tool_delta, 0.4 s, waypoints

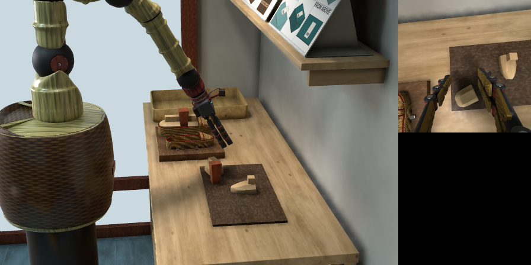R 93 854 2019, 49 87 3, 5 1 -100, 60. Camera 1006, 0 38 92, 100 0 0

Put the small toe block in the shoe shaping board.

R545647559498496502497
